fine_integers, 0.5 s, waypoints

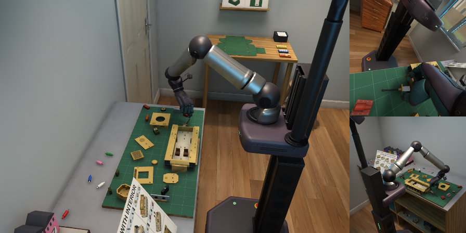R 421 -196 96, 0 1 -100, -71 71 1, 19, tips 15 23 124, 15 71 125, 7 43 74, -10 40 66, -22 39 60. Base. Camera 291 1112 1010, 12 -81 -58, -99 -15 0
42148,-19622,9572,12025,-29008,-123,1945,1456,2268,12408,1488,7123,12525,655,4303,7395,-995,3995,6591,-2154,3892,5956,0,0,0

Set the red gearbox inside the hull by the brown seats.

43187,-29306,8340,16150,-26925,-37,1910,1472,2294,12406,1443,7073,12514,649,4322,7359,-998,4003,6547,-2134,3886,5959,-13,-4,-1
